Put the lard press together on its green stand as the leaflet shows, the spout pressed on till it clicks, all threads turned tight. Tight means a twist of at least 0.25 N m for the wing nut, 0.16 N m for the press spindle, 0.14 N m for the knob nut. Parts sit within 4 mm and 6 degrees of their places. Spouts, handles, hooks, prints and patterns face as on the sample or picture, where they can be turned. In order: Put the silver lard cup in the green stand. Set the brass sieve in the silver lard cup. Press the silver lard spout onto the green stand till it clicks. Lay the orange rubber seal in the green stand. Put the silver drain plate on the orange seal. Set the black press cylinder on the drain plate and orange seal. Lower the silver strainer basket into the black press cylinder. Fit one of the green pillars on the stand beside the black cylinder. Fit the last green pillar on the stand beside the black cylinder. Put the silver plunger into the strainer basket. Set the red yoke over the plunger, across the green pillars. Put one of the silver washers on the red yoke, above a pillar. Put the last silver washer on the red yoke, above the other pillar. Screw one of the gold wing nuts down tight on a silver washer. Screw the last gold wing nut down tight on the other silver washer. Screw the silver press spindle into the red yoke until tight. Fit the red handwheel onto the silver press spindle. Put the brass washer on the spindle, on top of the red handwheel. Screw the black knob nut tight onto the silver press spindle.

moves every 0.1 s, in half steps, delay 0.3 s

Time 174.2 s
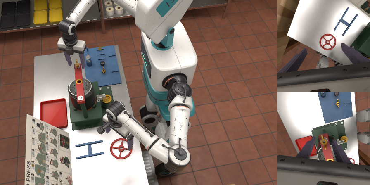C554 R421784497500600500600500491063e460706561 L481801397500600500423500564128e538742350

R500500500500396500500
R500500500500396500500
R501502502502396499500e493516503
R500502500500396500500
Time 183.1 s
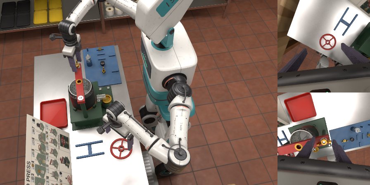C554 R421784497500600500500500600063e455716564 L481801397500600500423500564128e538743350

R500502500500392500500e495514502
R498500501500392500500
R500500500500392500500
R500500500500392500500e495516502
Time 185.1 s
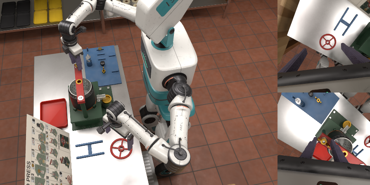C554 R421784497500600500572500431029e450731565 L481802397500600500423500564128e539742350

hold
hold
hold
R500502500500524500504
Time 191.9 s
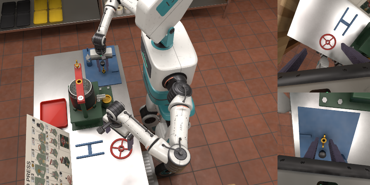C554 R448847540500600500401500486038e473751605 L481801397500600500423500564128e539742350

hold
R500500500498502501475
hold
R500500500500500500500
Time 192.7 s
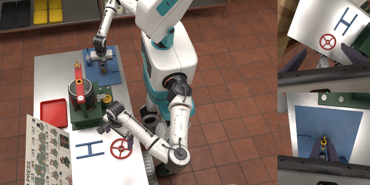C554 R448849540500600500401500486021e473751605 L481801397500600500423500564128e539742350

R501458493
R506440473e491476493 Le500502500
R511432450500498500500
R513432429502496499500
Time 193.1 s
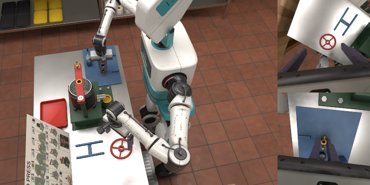C554 R448845540500600500401500486021e474750605 L481801397500600500423500564128e539742350

R515436419
R517438414499496498500
R516438412e450462430
R513438414498496501500
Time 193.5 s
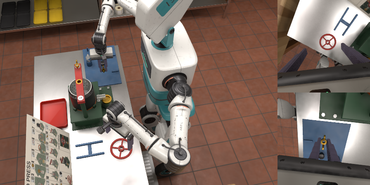C554 R451830526500600501401500485021e465744597 L481801397500600500423500564128e538742350

R508438414
R502438414500498500500
R497438414499496498500
R490438413
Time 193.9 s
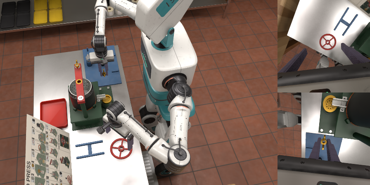C554 R454816507499600500402499482021e455737581 L481801397500600500423500564128e538743350

R485438415500496500500
R477438416e491462419
R472438416498498501500
R467440419498496501500
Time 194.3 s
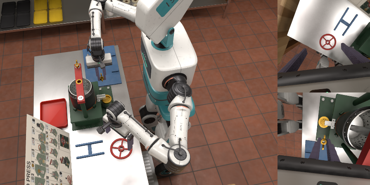C554 R452803488500600501402500479021e449730562 L481801397500600500423500564128e538743350

R461442421
R459442420498498501500
R457442421499498503500
R455442422499496503500
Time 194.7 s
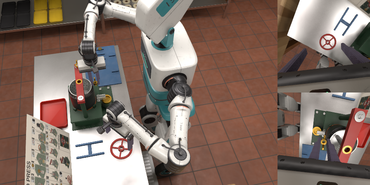C554 R445789470501600500403501477021e449724544 L481801397500600500423500564128e538743350

R456446425
R463462435
R470484452499498503500
R482512473e511504469
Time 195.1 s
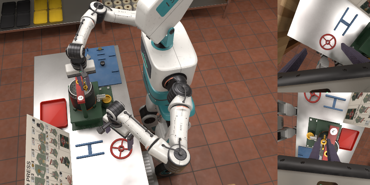C554 R437778455501600500403501475021e451721530 L481801397500600500423500564128e538743350

R492530491e499508494
R497524497
hold
hold
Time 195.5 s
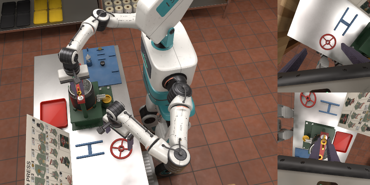C554 R432778446500600500404500474021e456722516 L481801397500600500423500564128e538743350

hold
R501510502499502498500
R503518501
R502520499
R500516500
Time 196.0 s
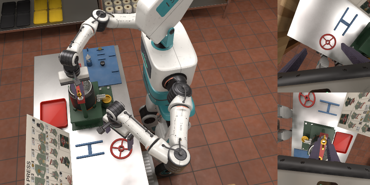C554 R431779446500600500403500474021e455723516 L481801397500600500423500564128e538743350

R500510500
hold
hold
R498504501502526499500
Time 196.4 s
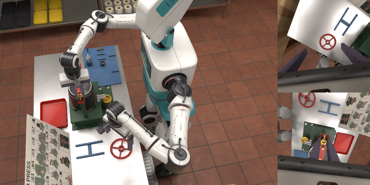C554 R432783446501600500403500475021e454724517 L481801397500600500423500564128e538743350

R498504501502552499500
R500504500500576500500e503490501
R500504500500594500500
R499504498500600500500
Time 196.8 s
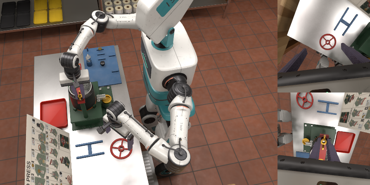C554 R432783446501600500400501493021e454724517 L481801397500600500423500564128e538743350

R499504498500602500500e504490498
R499504498500602500500
R499504498500602500500
R499504498500602500500e505486498
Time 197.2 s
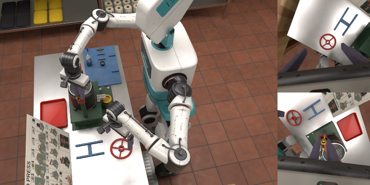C554 R432783446500600499421501561021e455722517 L481801397500600500423500564128e538743350

R498504496500602500500
R497504497500602500500
R497504497500602500500e507488497
R497504497500602500500
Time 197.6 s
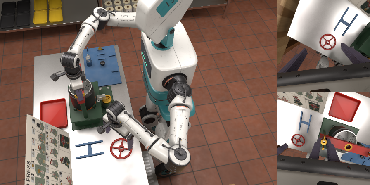C554 R432783446500600499484501599021e456719517 L481801397500600500423500564128e538743350

R497504497500602500500e509486496
R497504497500602500500
R497504497500602500500
R495504498500602500500e511486495
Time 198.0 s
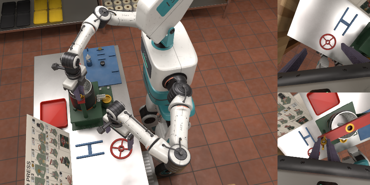C554 R432783446500600500557500582021e458717516 L481801397500600500423500564128e538743350

R495504498501600502500
R495502498501586502500
R495504498499564503540
R495504498499538503540
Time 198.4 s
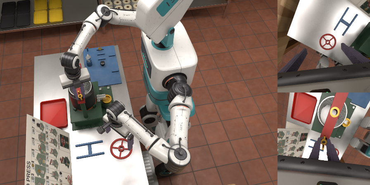C554 R432783446500600500598500521021e460714515 L481801397500600500423500564128e538743350

R495504498500518500540
R495502498500506500540
R500500500501500502519
hold
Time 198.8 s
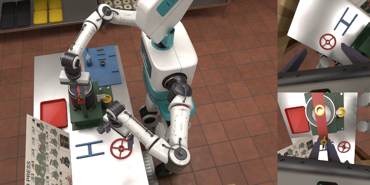C554 R431783445500600500599500489044e460713514 L481801397500600500423500564128e538743350

hold
hold
hold
hold
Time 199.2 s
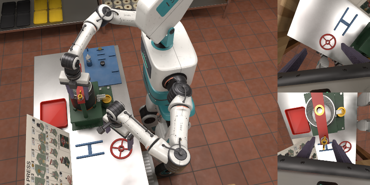C554 R431783445499600501599501489063e461713514 L481801397500600500423500564128e538743350

R500500500499476498500
R500500500499448498500e498502505
R500500500500422500500
R500498500500404500500
R500500500500398500500
R498500501500396500500e492512506
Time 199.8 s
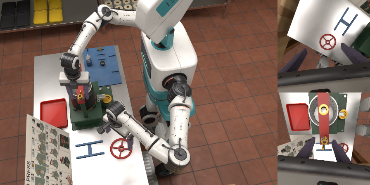C554 R431783445499600500599500516063e460714515 L481801397500600500423500564128e538743350

R500502500500396500500
R502500499500396500500e495510502
R502500499500396500500
R500500500500396500500
